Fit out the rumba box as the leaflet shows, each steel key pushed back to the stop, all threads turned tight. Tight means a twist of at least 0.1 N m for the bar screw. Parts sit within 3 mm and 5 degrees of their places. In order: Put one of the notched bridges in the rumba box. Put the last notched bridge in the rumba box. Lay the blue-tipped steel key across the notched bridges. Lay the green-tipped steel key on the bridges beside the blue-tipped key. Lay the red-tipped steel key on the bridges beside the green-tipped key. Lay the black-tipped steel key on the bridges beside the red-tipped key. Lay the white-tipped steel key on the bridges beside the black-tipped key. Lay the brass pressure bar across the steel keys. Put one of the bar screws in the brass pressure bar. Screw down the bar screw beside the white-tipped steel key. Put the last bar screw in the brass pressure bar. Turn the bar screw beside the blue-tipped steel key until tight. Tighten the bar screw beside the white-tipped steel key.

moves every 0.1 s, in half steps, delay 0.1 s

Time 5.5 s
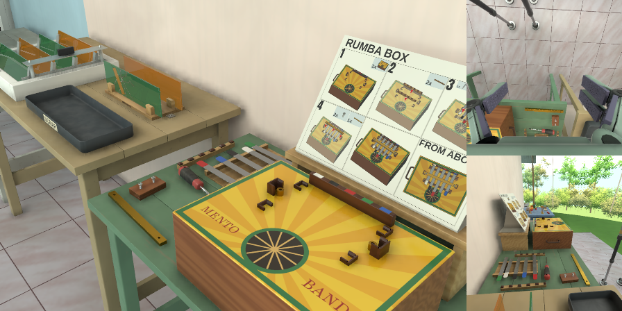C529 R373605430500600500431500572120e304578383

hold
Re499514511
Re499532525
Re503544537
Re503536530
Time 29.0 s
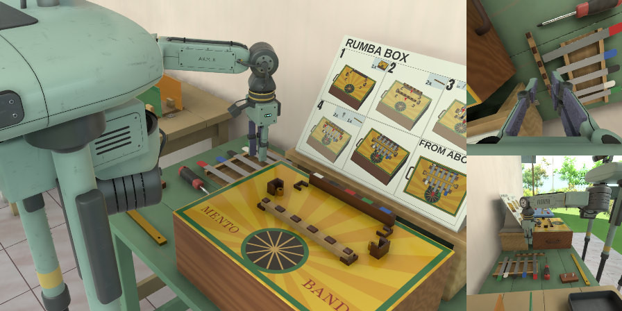C529 R517649518500600500459500591025e428580502

R516564506500462500500
R514560506500476500500
R509534502
R504512499501496498500
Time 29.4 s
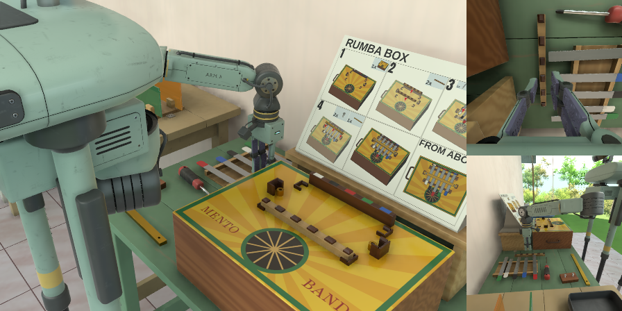C529 R520663519499600500434500575025e432586505

hold
R498498501500500500500
hold
hold
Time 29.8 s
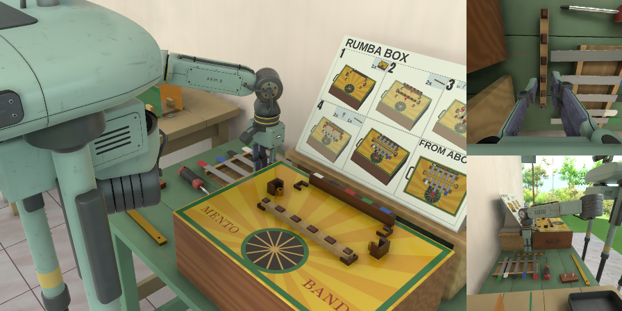C529 R520664519500600500433500574025e432587505

R500514500
R500526500e505506503
R502522499
hold
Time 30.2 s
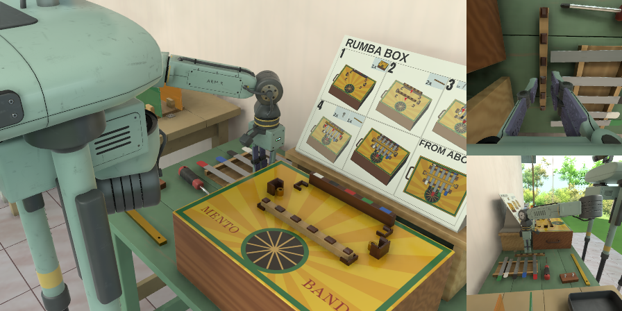C529 R520667519500600500433500574025e433587506

R500500500
hold
hold
hold
R502512499500502500503
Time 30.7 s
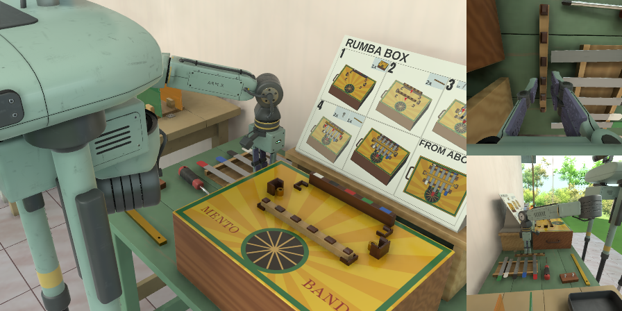C529 R520668519500600500433500574025e433588506

R502524499
R502530499
R502530499
R502528499
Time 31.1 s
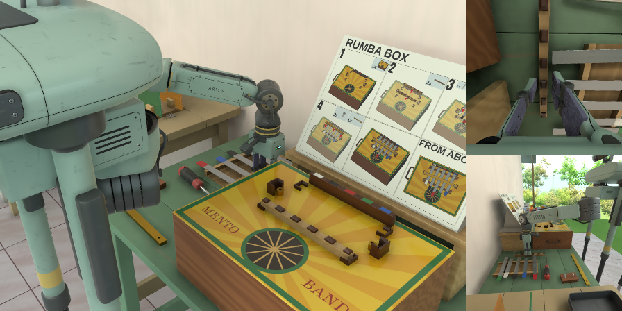C529 R521673519500600500434500575028e434590506

R500524500
R500514500
hold
hold
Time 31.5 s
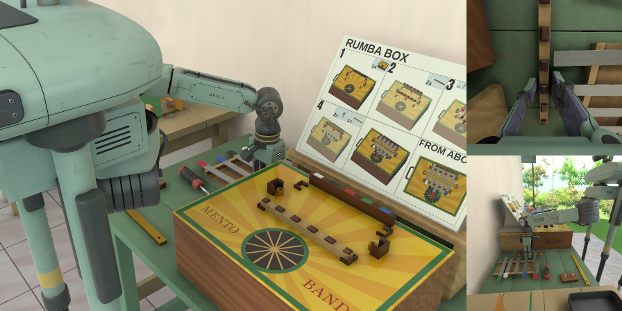C529 R521677519500600500434500575028e434593507

hold
R500500500500500500472
hold
hold
hold
